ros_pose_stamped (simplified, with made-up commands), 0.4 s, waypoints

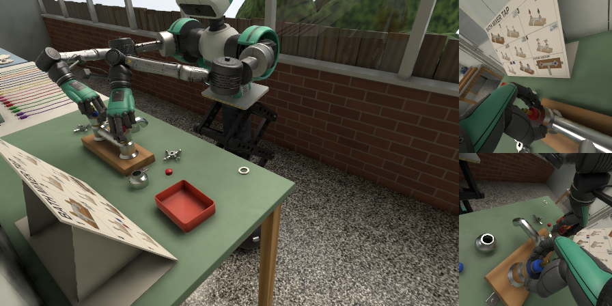R 616 -91 960, -1 0 -100, -30 95 0, 39, tips 15 19 124, 24 73 125, 6 73 126, -10 42 56, -22 42 51. L 617 90 960, 0 0 -100, -67 -74 0, 39, tips 15 -18 125, 24 -72 126, 6 -72 126, -10 -42 56, -22 -42 51. Base. Camera 943 839 1380, -61 -56 -56, -66 75 -4
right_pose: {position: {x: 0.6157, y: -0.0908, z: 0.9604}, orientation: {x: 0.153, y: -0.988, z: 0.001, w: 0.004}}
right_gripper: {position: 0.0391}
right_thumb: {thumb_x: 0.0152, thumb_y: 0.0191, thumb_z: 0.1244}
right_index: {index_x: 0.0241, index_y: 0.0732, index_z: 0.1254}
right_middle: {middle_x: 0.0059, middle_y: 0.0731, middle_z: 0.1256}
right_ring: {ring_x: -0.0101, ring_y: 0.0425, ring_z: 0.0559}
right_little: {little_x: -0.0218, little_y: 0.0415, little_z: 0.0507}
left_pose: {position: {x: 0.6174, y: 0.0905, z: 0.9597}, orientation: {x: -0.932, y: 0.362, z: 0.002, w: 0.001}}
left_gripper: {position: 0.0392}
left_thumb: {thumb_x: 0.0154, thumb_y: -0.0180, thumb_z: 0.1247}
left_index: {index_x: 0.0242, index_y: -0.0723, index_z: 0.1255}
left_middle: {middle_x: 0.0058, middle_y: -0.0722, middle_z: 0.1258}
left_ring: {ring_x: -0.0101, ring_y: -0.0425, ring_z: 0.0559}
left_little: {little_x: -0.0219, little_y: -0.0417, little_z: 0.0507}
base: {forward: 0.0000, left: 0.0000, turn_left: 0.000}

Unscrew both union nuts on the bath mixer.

right_pose: {position: {x: 0.6160, y: -0.0908, z: 0.9599}, orientation: {x: -0.155, y: -0.988, z: 0.005, w: 0.004}}
right_gripper: {position: 0.0450}
right_thumb: {thumb_x: 0.0152, thumb_y: 0.0157, thumb_z: 0.1244}
right_index: {index_x: 0.0243, index_y: 0.0766, index_z: 0.1255}
right_middle: {middle_x: 0.0059, middle_y: 0.0768, middle_z: 0.1257}
right_ring: {ring_x: -0.0106, ring_y: 0.0420, ring_z: 0.0560}
right_little: {little_x: -0.0212, little_y: 0.0411, little_z: 0.0511}
left_pose: {position: {x: 0.6182, y: 0.0898, z: 0.9602}, orientation: {x: -0.778, y: 0.628, z: 0.002, w: 0.002}}
left_gripper: {position: 0.0450}
left_thumb: {thumb_x: 0.0147, thumb_y: -0.0147, thumb_z: 0.1248}
left_index: {index_x: 0.0243, index_y: -0.0754, index_z: 0.1254}
left_middle: {middle_x: 0.0058, middle_y: -0.0760, middle_z: 0.1259}
left_ring: {ring_x: -0.0104, ring_y: -0.0423, ring_z: 0.0559}
left_little: {little_x: -0.0213, little_y: -0.0413, little_z: 0.0511}
